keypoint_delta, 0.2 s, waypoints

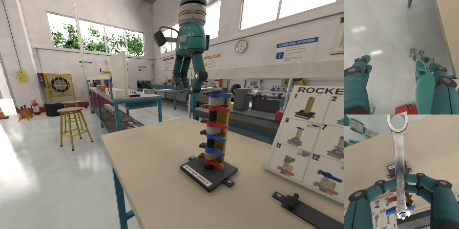R 38 32 331, -3 100 6, -36 -7 93, 12, tips 0 -17 129, 12 12 130, -12 12 130. L -366 -60 102, -1 100 0, 100 1 7, 126, tips 0 75 145, 12 -74 147, -12 -74 147. Base. Head 5 15. Camera 283, 0 26 97, 100 0 0

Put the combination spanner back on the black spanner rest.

R500500500496498510504500488t500510495i500493496m500494497 L500500500 B500500500
